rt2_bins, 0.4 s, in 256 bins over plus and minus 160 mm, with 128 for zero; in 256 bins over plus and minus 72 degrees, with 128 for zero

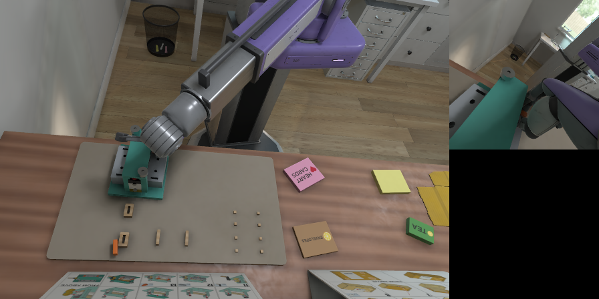R 328 -459 72, 1 -6 -100, -94 34 -3, 12, tips 15 34 121, 24 60 122, 9 61 123, -8 28 65, -18 31 57. Base. Camera 800 -519 766, -53 27 -81, 23 96 18

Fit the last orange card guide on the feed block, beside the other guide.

0 128 128 128 128 128 128 192 128 127 128 128 129 128 127 129 128 127 130 135 128 129 134 128 128 128
